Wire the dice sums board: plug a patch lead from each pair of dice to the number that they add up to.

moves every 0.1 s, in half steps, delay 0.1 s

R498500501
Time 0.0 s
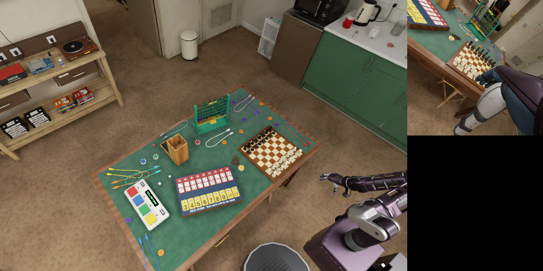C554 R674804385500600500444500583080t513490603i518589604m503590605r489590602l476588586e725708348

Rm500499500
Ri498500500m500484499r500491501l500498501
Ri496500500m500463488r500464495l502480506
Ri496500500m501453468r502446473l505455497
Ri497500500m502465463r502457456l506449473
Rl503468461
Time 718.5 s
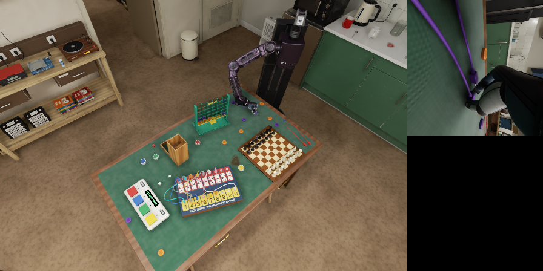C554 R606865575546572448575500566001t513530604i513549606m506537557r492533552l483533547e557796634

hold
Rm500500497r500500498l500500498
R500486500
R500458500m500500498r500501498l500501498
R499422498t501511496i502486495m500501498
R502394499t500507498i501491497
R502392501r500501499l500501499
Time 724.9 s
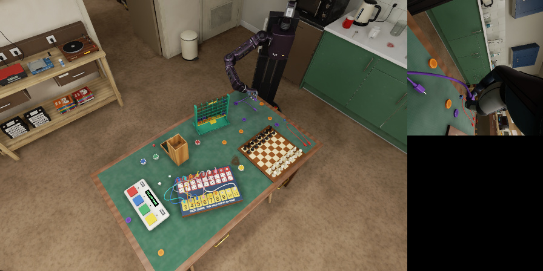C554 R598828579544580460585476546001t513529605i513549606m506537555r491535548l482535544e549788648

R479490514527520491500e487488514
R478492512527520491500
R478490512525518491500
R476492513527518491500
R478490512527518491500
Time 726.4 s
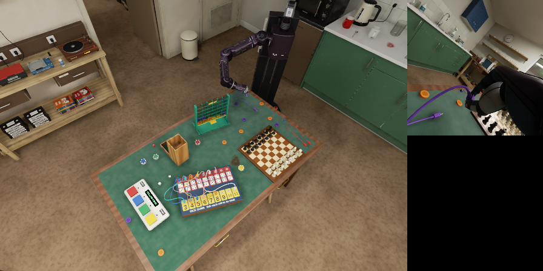C554 R581822589553585494581447475001t513529605i513549606m506537555r491535548l482535544e542783659

R478492512527518491500
R476492513525520491500e490486517
R479492514525520491500e490484517
R477490514525518491500
R478492512527518491500
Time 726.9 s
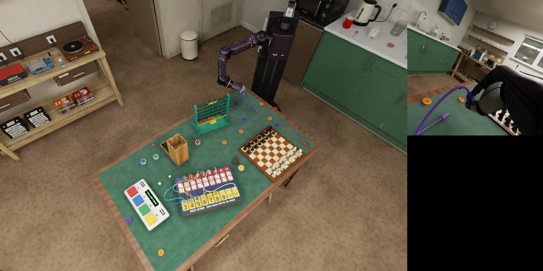C554 R575820592558581502573449454001t513529605i513549606m506537555r491535548l482535544e541781662

R476492513527518491500
R476492513527520491500
R477492514527520491500
R479492514527520491500
R479492514527518491500
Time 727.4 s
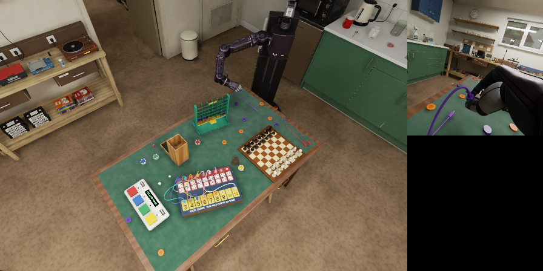C554 R570818595565575509560456433001t513529605i513549606m506537555r491535548l482535544e539779666

R478492512524518489500
R476492513525518491500
R476492513527520491500
R477492514527520491500
R477492514527520491500
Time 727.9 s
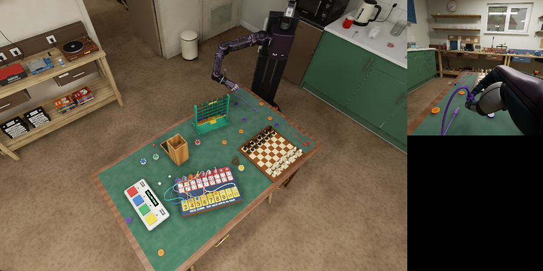C554 R564816598573567514545468417001t513529605i513549606m506537555r491535548l482535544e538776670

R477492514527518491500
R476492513527518491500
R478492512527518491500
R479492514525520491500
R483488513525520491500
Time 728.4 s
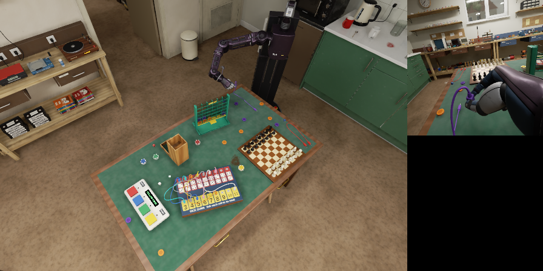C554 R558814601580558515529485406001t513529605i513549606m506537555r491535548l482535544e537774675

R503470505523516492500
R529450492519512493500
R554434479512508497500
R571426473t500509497i501491497
R579420469t501510497i502490497m500501499
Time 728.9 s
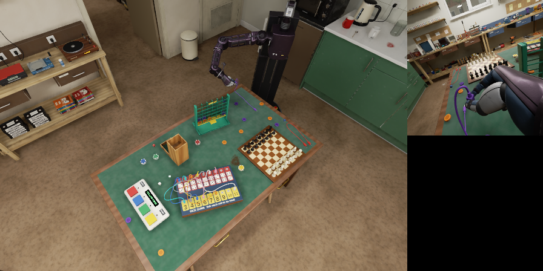C554 R561806601585550514517500401001t513529605i513549606m506537555r491535548l482535544e536769679

R579422469t501512496i502488496r500501499l500500499
R579422469t501513495i502487495m500501498
R575428472t502514495i502485495
R551450480t502514495i503485494r500500499
R525478491
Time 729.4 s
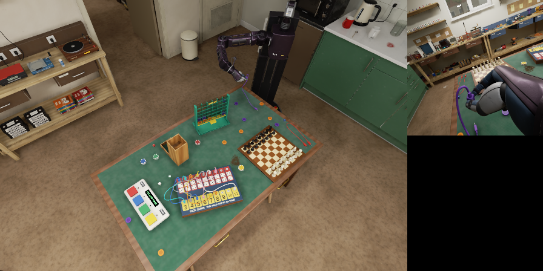C554 R579788594585551514516500401001t512530604i513549606m506538553r491536548l481535543e536767677

hold
R501498502499500498500t502510497i501490496
Rt502506498i500493498
Rm500499501r500500501l501500501
hold
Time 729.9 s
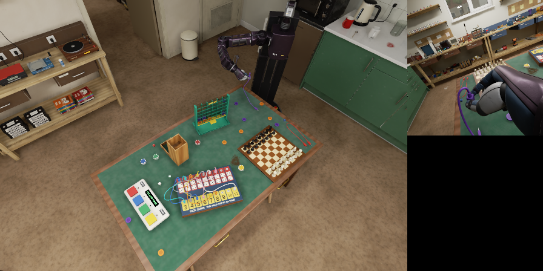C554 R582785592586550514516500401001t512529604i514549606m506538553r492536547l481535543e536767675

R502500499t501507498m500499502
hold
hold
R532472489e499490490
R560442478
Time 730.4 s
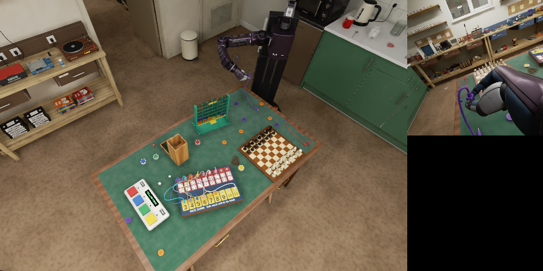C554 R582785592586550514516500401001t513529604i514549606m506537555r492536548l482535544e536767675

R579422469
R579424469t502508498i501492497r500499501
R571430473t502509498i501490497
R558436478t502511497i501489496m500501499r500500499
R536444488t501510497i501491497l500500499
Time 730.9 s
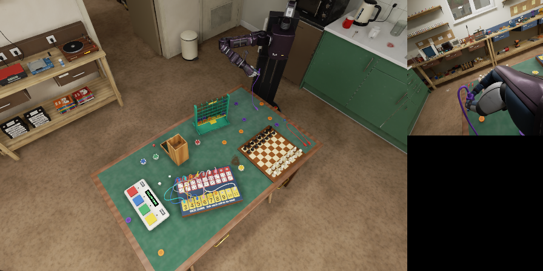C554 R597770586585550514517500401001t513529604i513549606m506537555r492535549l482535544e537764665

R517448495t501507498i501493498
R504450501r500500501l500500501
R502452501m500499501
R502454501
R502452501
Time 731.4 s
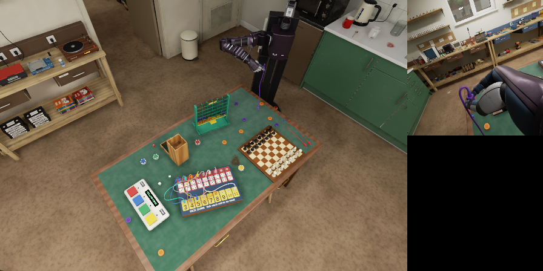C554 R601757584585550514516500401002t513529604i513550606m506538554r492536549l482535544e539761660

R502444501
R502434501e507472486
R502414501e511462478
R504402499500504500500t500507498i501491497e514454475
R501402496499514502500
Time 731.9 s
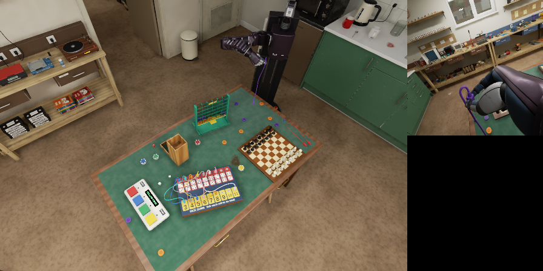C554 R601741584585550514516500401001t513529604i513550606m506537555r492536549l482535545e541753655

R498418492500524506500
R495448491500532506500
R495476489500536506500
R495494489500538506500
R495498489500538508500
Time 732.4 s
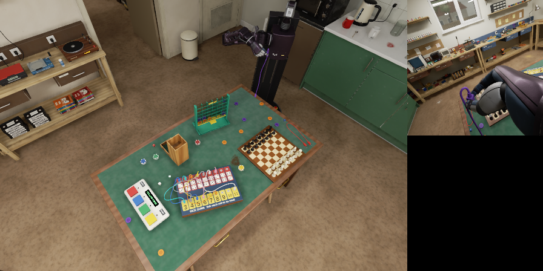C554 R600727582585553498497500400001t512529605i513549606m506537555r492536549l482535545e542746655

R496500486500532506500
R498500484502524506500
R496500485501514504500
R496500485
R494500485
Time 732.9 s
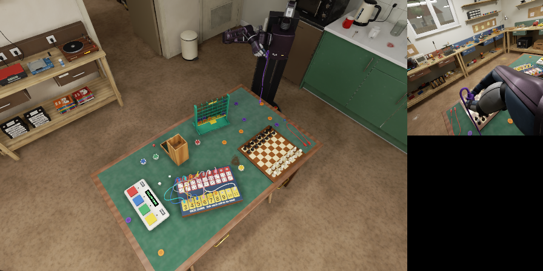C554 R598727577579557479474500403001t512529605i513549606m506537555r492536549l482535545e542744656

R495498483
R496498485
R496498486
R497500490
hold
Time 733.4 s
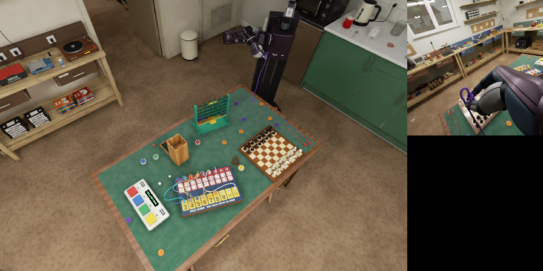C554 R596727573579557478474500404001t512529605i513549606m506537555r492536549l482535545e544744654

R501500498
hold
hold
hold
hold
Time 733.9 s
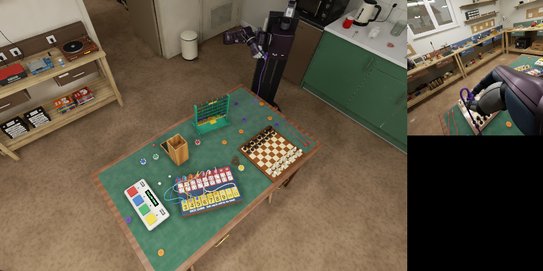C554 R596727573579557478474500404001t512529605i513549606m506537555r492536549l482535545e544744653

hold
R503496503
hold
hold
hold
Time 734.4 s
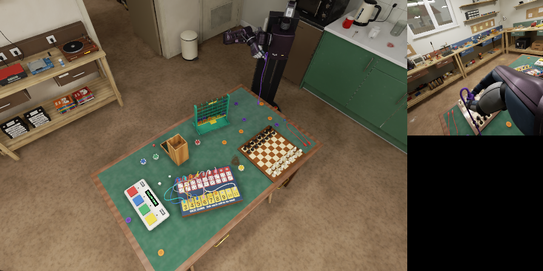C554 R596727573579557478474500404001t512529605i513549606m506537555r492536549l482535545e544744653

hold
hold
hold
hold
hold
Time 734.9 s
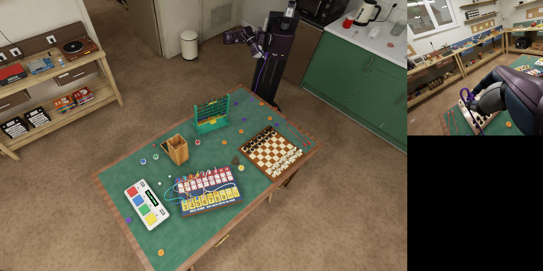C554 R596727573579557478474500404001t512529605i513549606m506537555r492536549l482535545e544744653

hold
hold
hold
hold
hold
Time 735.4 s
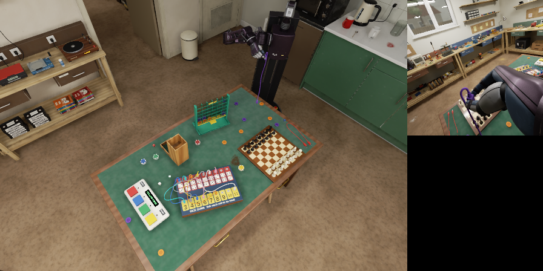C554 R596727573579557478474500404001t512529605i513549606m506537555r492536549l482535545e544744653

hold
hold
hold
hold
hold
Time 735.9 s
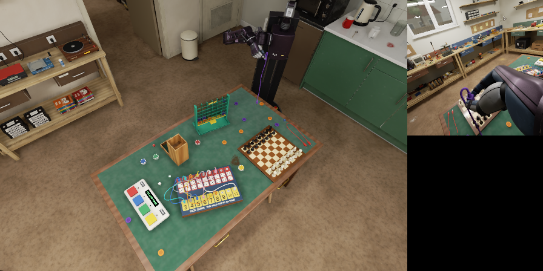C554 R596727573579557478474500404001t512529605i513549606m506537555r492536549l482535545e544744653

hold
hold
hold
hold
hold
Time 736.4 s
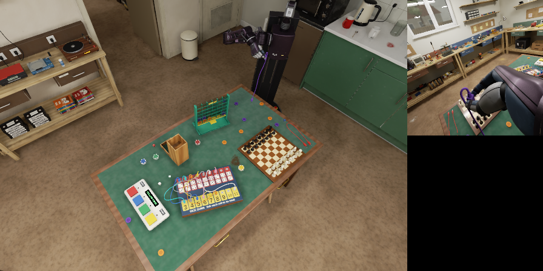C554 R596727573579557478474500404001t512529605i513549606m506537555r492536549l482535545e544744653

hold
hold
hold
hold
hold
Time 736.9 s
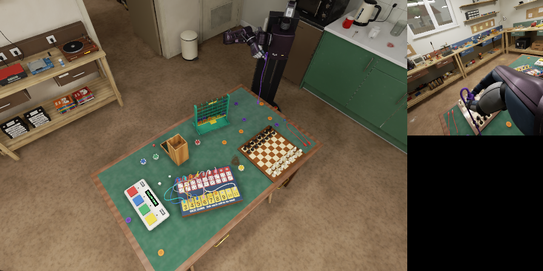C554 R596727573579557478474500404001t512529605i513549606m506537555r492536549l482535545e544744653

hold
hold
hold
hold
hold
